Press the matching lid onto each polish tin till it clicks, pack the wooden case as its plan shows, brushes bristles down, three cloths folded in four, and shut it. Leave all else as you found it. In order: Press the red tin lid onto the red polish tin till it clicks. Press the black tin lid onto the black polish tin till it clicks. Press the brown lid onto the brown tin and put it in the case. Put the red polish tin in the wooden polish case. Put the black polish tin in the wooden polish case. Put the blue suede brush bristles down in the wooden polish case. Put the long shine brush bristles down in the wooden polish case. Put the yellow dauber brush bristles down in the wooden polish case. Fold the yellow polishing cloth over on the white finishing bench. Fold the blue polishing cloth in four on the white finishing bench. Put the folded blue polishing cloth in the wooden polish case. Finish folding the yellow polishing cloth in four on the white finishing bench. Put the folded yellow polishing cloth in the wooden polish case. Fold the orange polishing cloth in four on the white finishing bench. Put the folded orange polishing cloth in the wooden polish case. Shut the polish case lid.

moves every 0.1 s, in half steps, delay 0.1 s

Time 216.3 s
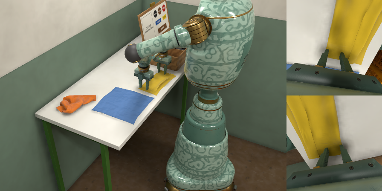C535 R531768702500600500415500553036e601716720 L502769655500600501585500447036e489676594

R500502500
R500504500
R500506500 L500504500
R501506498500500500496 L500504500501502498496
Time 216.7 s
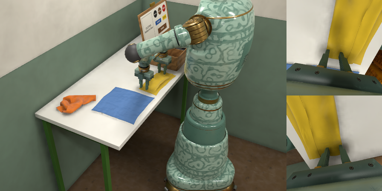C535 R531769702500600500415500553027e601716720 L502769655500600500585500447027e489676594

hold
R502506501500500500496 L500504500500500500495
R502504501
R502504501500502500495 L501504498500500500496
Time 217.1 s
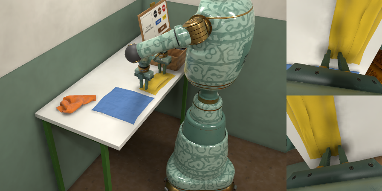C535 R531769702500600500415500553023e601716720 L502769655500600500584500446023e489676594

hold
R500504500500500500496 L500506497500500500495
hold
R502506501500500500495 L500504497500500500495
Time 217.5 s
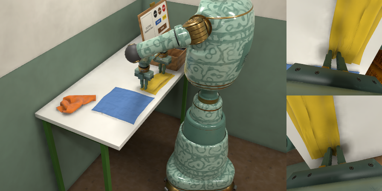C535 R531769702500600500415500553011e601716720 L502769655500600500584500446011e489676594

hold
R502504501500500500494 L500504500498500499495
R502504501500500500495 L500504500498500499495
hold
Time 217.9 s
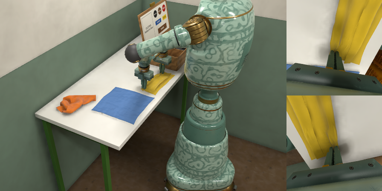C535 R531769702500600500415500553004e601716720 L502769655500600500584500446003e489676594

R502506501 L500506497
L500504497
hold
hold
R502504501
L500506497
hold
R502506501
L500504497
hold
hold
R502504501 L501506498
hold
hold
R502506501 L500504497
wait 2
R502504501
